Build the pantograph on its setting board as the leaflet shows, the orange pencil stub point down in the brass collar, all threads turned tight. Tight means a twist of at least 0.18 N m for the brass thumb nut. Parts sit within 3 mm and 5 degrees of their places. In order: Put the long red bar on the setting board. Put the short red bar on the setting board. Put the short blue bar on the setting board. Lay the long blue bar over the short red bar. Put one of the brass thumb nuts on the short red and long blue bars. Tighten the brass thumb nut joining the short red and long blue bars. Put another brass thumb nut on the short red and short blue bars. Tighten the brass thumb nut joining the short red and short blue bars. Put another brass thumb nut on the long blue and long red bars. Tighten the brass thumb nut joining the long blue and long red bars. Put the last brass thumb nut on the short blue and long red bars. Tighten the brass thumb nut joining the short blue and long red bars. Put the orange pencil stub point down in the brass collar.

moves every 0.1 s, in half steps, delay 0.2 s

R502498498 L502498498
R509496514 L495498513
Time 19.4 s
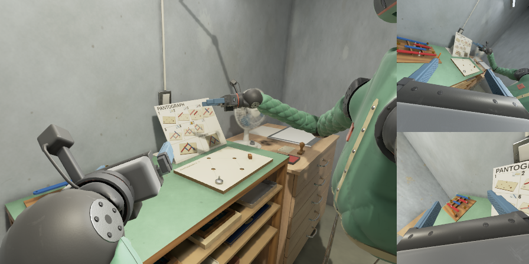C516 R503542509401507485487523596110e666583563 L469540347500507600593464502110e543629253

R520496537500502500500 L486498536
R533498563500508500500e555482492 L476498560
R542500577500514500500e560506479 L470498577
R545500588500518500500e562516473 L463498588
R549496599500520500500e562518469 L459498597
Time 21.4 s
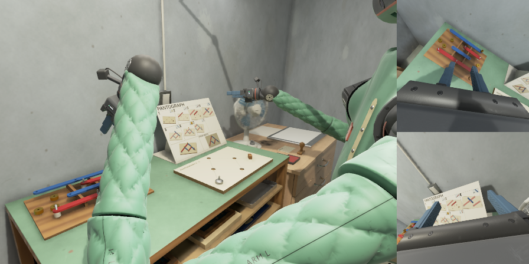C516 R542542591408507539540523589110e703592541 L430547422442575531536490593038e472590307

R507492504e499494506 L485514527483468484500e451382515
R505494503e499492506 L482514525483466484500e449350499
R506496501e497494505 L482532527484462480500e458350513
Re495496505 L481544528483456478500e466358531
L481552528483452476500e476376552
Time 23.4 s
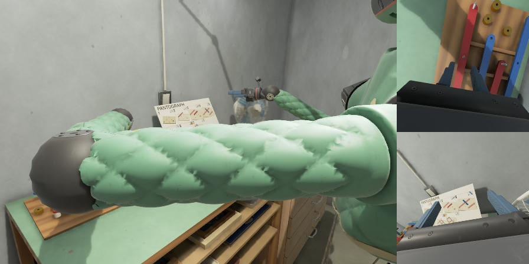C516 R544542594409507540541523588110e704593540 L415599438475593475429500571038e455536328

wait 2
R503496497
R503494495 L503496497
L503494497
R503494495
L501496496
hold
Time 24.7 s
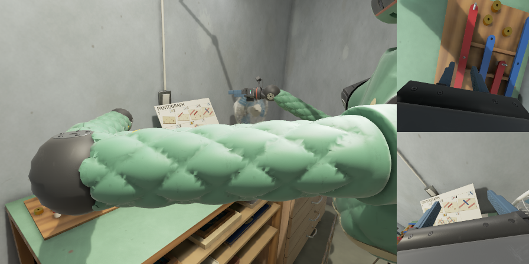C516 R545541594409507540541523588110e704593540 L415600437475593475430500571038e455536327

L491536488
L494528488
L495516493
L499504496
hold
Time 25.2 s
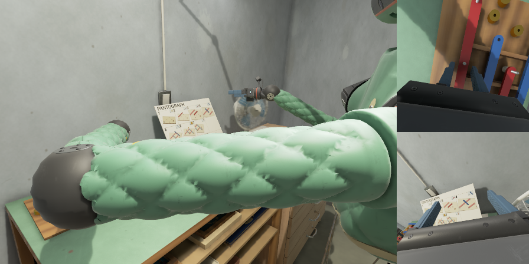C516 R544541594409507540541523588110e704593540 L412609435475593475429500571038e456541326

L501496496500500500462
L501498496
hold
hold
hold
hold
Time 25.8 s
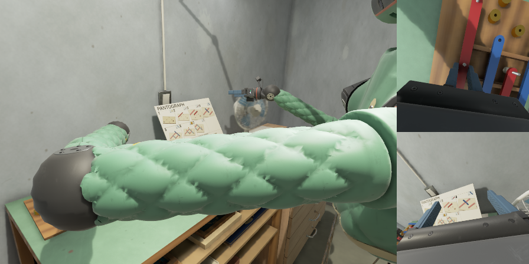C516 R545541594409507540541523588110e704593540 L412610435475593475430500571021e456542326

L502474498
L502446498
L507416504502510500500
L517402508500522500500
L531398515500538500500
L546410525500550500500
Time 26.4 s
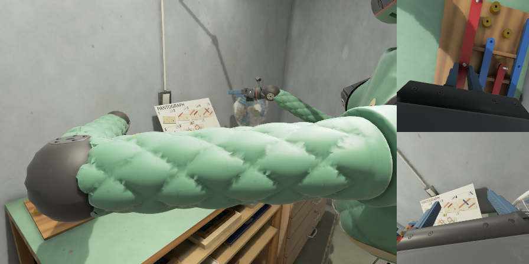C516 R544541594409507540541523588110e704593540 L413599436474594476433500574021e455537325

L563430537500558500500
L578450547500558498500
L588470553500560498500
L591490552500560500500
L593504552500562500500e499500522
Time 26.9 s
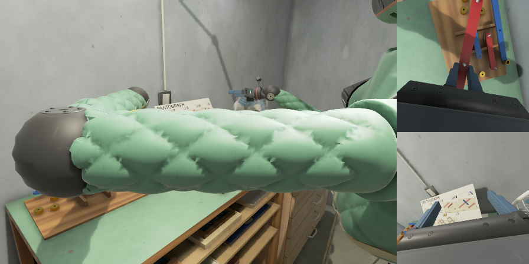C516 R545541594409507540541523588110e704593540 L428580445466593490473500596021e455527323

L595510553500562500500e499506524
L593514552500560498500e499510531
L595516553502560498500e499514533
L597516553502560498500
L597514551500560500500
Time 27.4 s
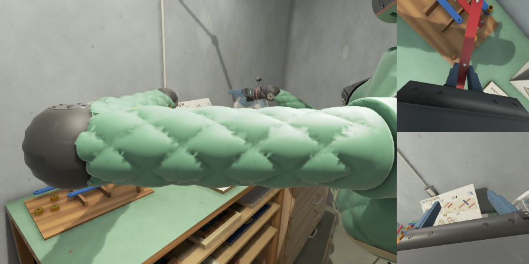C516 R545541594409507540541523588110e704592540 L451582458466594509526501597021e455527327

L596514549500558500500
L595514551500560498500
L597516551500560498500
L597516551502560498500e503516550
L596516549502558500500
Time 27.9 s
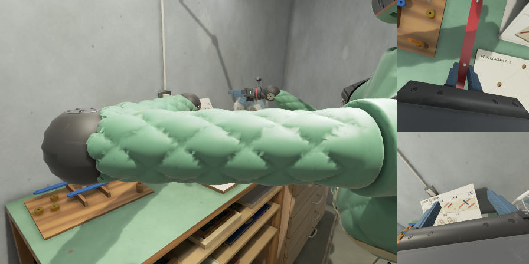C516 R545541594409507540541523588110e704592540 L476587472476594525572500570021e455530335

L596516547502560500500
R501494496 L600522548500558498500
L596528547500552498500
L587538542500536500500
L572544535502522500500e513530560
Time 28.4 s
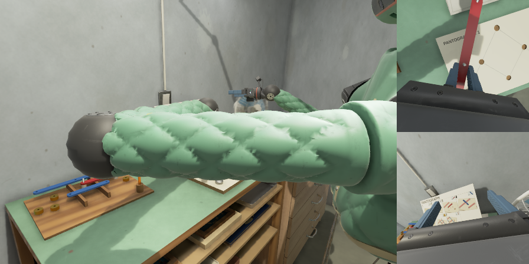C516 R545541594409507540541523588110e704593541 L501593485492594534597500525021e456534348

L546544521
L519536506
L503524497
L501512496500500500500
hold
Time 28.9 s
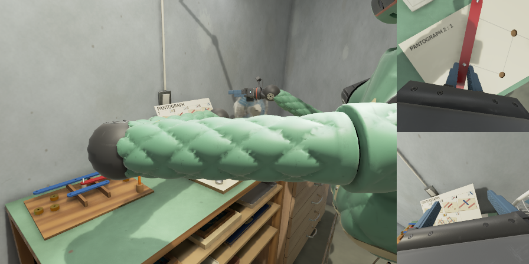C516 R544541594409507540541523588110e704593541 L513603491496593535599500511021e459540359

L502500498
hold
hold
hold
hold
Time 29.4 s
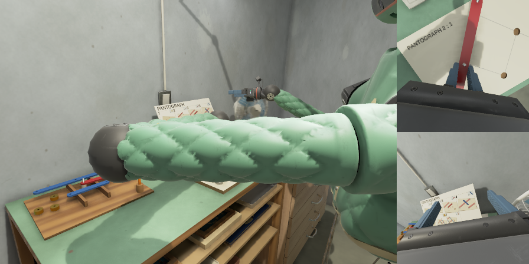C516 R545541594409507540541523588110e704593541 L513605492496594535599500511021e459542360

L502498498
L506500501502500500500
L506504501
L504504499
L500504498
L500504498
L501506496
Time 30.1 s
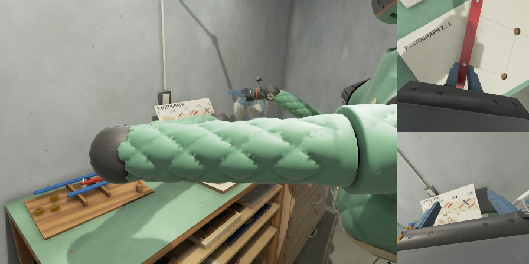C516 R544541594409507540541523588110e704593541 L514606492496593536599500511021e459543360

L501508496
L500508498
L500508498
L503506497
L503504497
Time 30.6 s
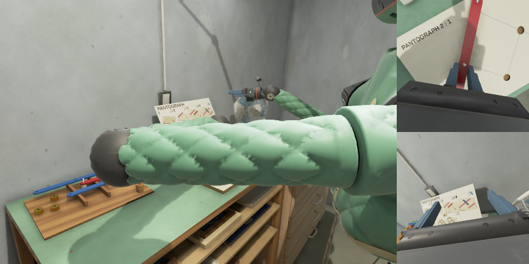C516 R544541594409507540541523588110e704593541 L513609492496593536599500511021e459544360

hold
L500500498
hold
hold
L500498498500500500515
hold
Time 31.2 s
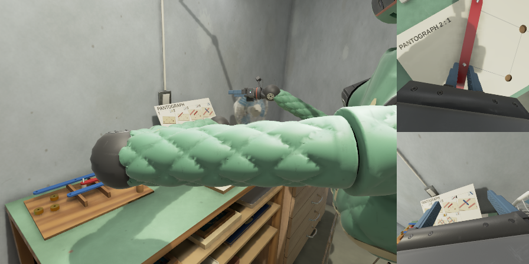C516 R544541594409507540541523588110e704593541 L513610492496593536599500511021e459545360

hold
hold
L503496497
hold
hold
L498474498
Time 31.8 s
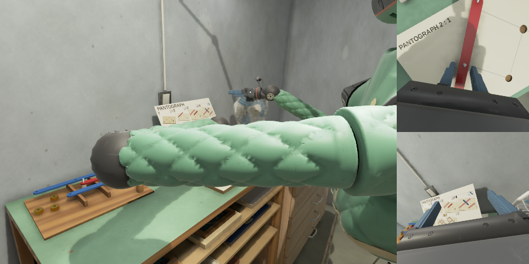C516 R544541594409507540541523588110e704593541 L513610492496593536599500511036e459545360

L493450496500498500503
L467434492502490500500
L437436488502476500500
L408446481502454500500
L396460480502438500500e496476483
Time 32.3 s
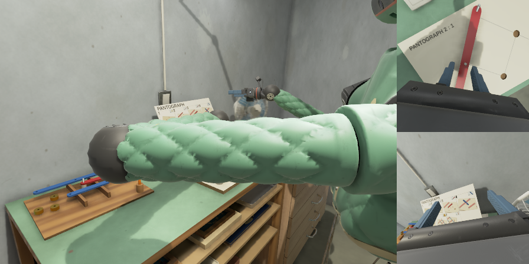C516 R544541594409507540541523588110e704593541 L511603492495593536599500514039e459541358

L388474478502428500500
L388480478502426502500
L388490476500426502500
L386490476502424502500
L389492474502426502500e501498506
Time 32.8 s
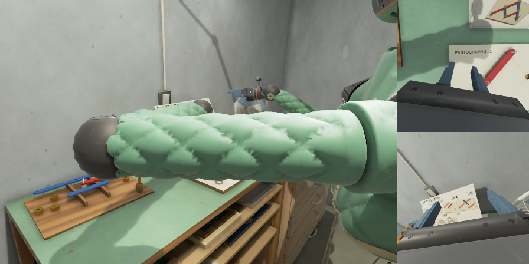C516 R544541594409507540541523588110e704592540 L485594487478593530579499561039e457536351

L389494473500424502500e502498517
L389492473499424504500e503500521
L393492473499428504500e504504526
L391490473499426504500e505502530
L391492473499426504500e507506541
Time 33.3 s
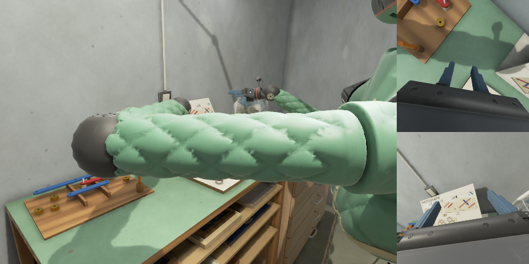C516 R544541594409507540541523588110e704593541 L456592482463592510525500597039e457535351

L397492474499426504500e509504543
L396496472500426502500
L400498471500430502500
L398504470499432504500
L402514469499450504500
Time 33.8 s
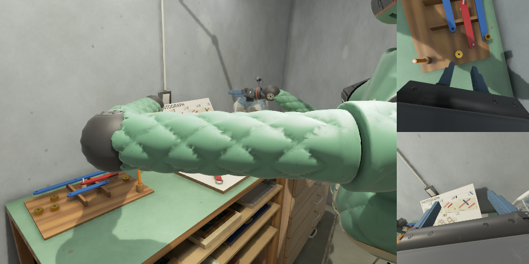C516 R544541594409507540541523588110e704593541 L428591476463592484460500592039e458535358

L418526473500472502500
L442532474
L471530483
L492520490
L499510494
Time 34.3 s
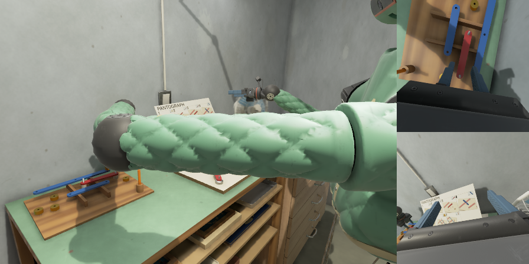C516 R544541594409507540541523588110e704593540 L406596469471591470429500570039e460538364

L501502496500500500500
L500500498
hold
hold
hold
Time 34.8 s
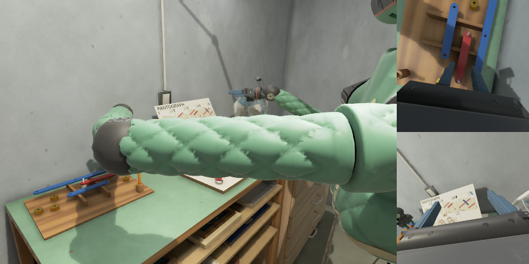C516 R545541594409507540541523588110e704593540 L404600468471591471429500571039e460540364

L498510491
L493526484
L490538481
L488538483502500500500
L491530488
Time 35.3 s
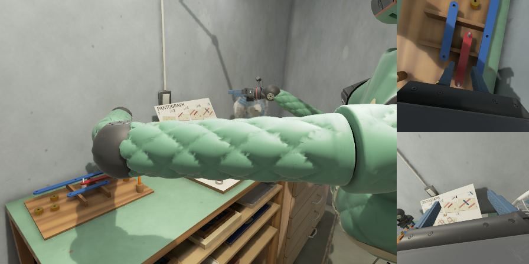C516 R544541594409507540541523588110e704593540 L403604467471591470429500571039e460541363

L492522488
L497510493
hold
hold
L502496498500500500461
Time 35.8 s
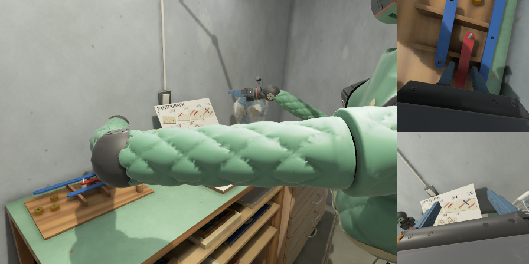C516 R545541594409507540541523588110e704593540 L401610465471591471429500571039e460545361

hold
hold
hold
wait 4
L505474497
L513452499
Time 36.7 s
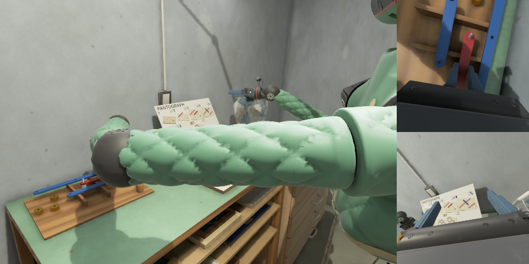C516 R544541594409507540541523588110e704593540 L401610465471591471429500571021e460545361

L541436509500508500500
L572440519500518500500
L592452527500532500500
L600470531500544498500
L605484534500552498500
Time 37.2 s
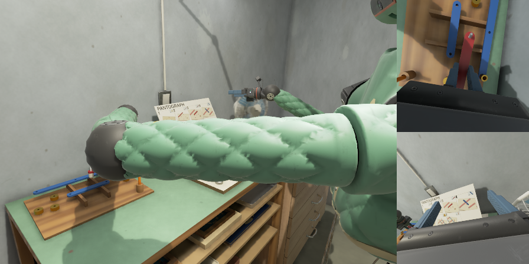C516 R545541594409507540541523588110e704593540 L411599468468591474436499576021e459540359

L605490534500554498500
L609494535500556498500
L609498535500556498500
L609498533500556498500
L609498533501556496500
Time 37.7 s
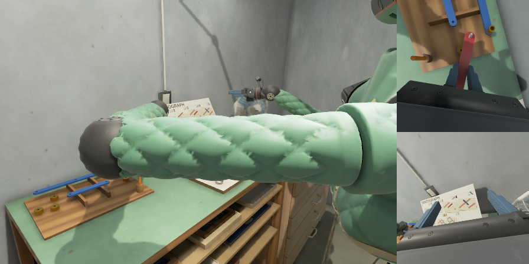C516 R544541594409507540541523588110e704593541 L438596477460591491477500597021e458537355

L611498534501558496500e504500519
L613498536500558498500e505500524
L613496536500556498500e505496530
L613498534498556498500e507506532
L611498534498556498500e507504532
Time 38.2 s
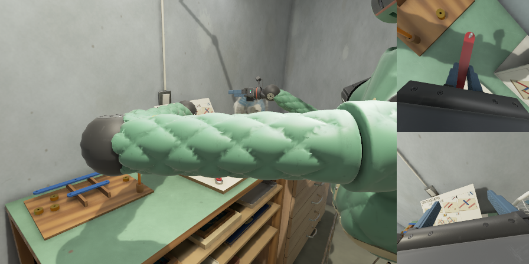C516 R544541594409507540541523588110e704592540 L466596486462592511526500596021e458536356

L611496534500556498500
L614498532500556498500
L614498532500556498500
L616498533500558498500
L614498532500556500500
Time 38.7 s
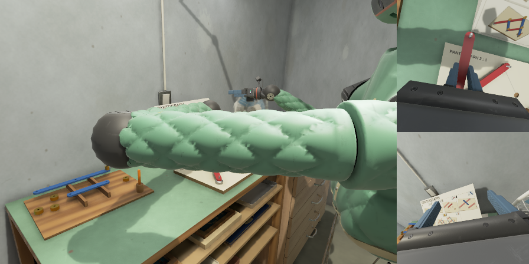C516 R544541594409507540541523588110e704593541 L494596495472592526569500572021e459536363

L612498530498554500500
L612500530498554498500e520504558
L614504530498552498500e523506563
L612508530500546500500e526512565
L605520526500532500500e528520566
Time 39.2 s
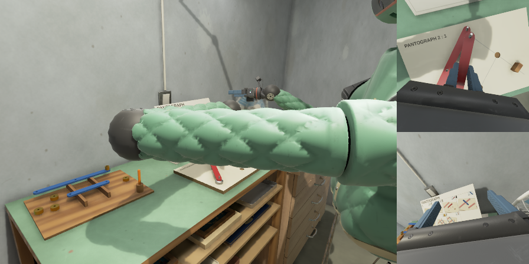C516 R544541594409507540541523588110e704593541 L523597503489593535595500531021e463537375

L587530522500518498500
L553538512
L520534503
L503524497
L501510496
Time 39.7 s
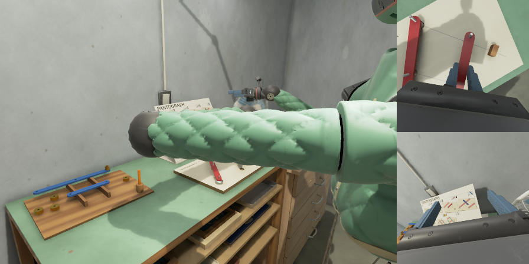C516 R545541594409507540541523588110e703593541 L544604509496593536599500511021e469541389

L501502496
hold
L502498498
hold
hold
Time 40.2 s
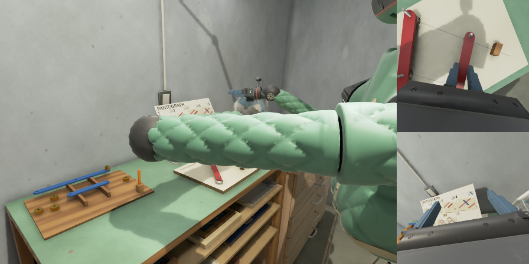C516 R545541594409507540541523588110e704593541 L544607509497593536599499511021e469544389

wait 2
L500498498
L498500498502500502500
L498504498
L500506498
L500506498
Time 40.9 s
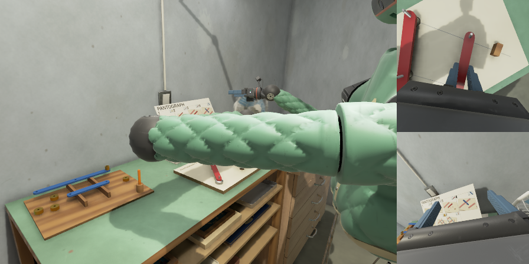C516 R544541594409507540541523588110e704593541 L544607509496593537599500511021e470544389

L501504496
L501504496
L500506498
L502506498
hold
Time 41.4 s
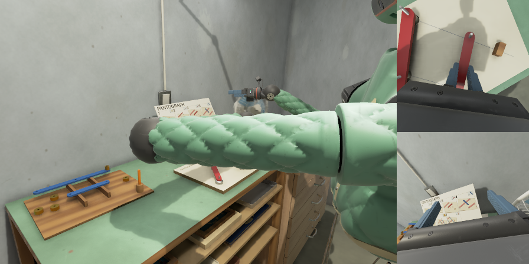C516 R544541594409507540541523588110e704593541 L544609509496593537599500511021e470545389

hold
hold
L500498498500500500515
hold
hold
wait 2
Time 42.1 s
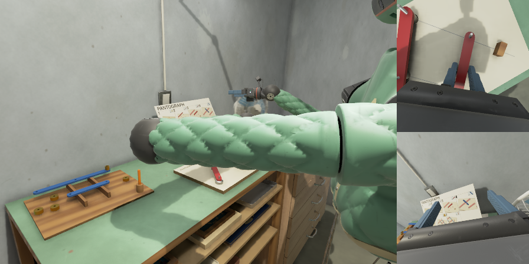C516 R545541594409507540541523588110e704593541 L543610509495593537599501511036e470545389

hold
L499472496
L494448492500500500503
L465430482500494500500
L437430471500484500500
L410444461500468500500
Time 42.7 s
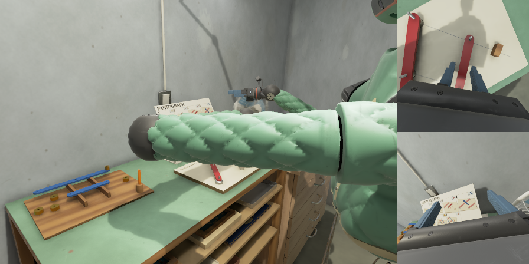C516 R544541594409507540541523588110e704593541 L542604509495593536599500511036e469543389

L397462456500456500500
L389476454500448500500e480484446
L388486452500446500500
L390490452500444500500
L390492450500444500500
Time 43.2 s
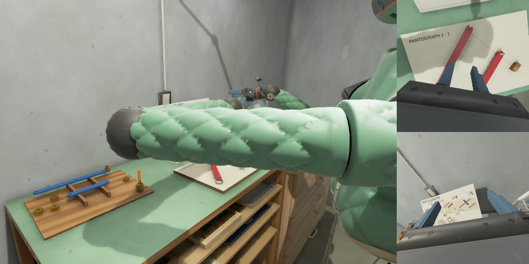C516 R544541594409507540541523588110e704593541 L518593499484593533590500544039e462536374

L390492450500444502500
L388492450500442502500
L390492450500444500500e492494463
L392494451500444500500
L389492448500442502500
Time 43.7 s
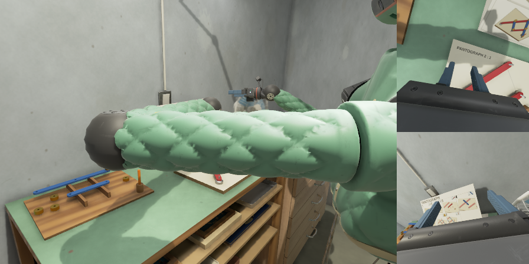C516 R544541594409507540541523588110e704593541 L489592487470593522558500582039e458535359

L393494449498444502500
L393492449500446500500
L393494449500444500500
L393492447500444500500
L395492447500444500500
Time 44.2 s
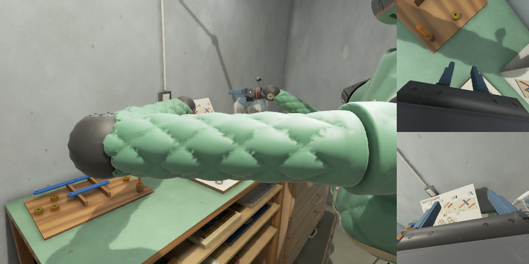C516 R544541594409507540541523588110e704593541 L460591475464593504512500599039e456534349

L395492447500444502500
L397494450500444502500
L395494449500444502500e501502506
L397496450500446500500e501498506
Re501490506 L397498448500448500500e500502510
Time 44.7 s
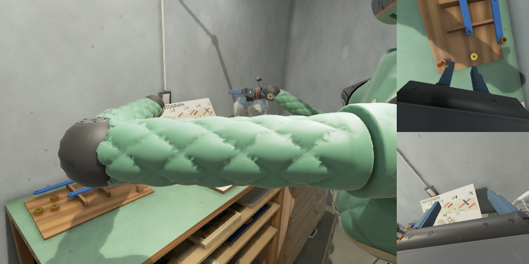C516 R544541594409507540541523588110e704593541 L433590462467593486462500593039e456535343

L399506448500454500500
L403514451500468502500
L416528456500484502500
L444532467500494502500
L472532479
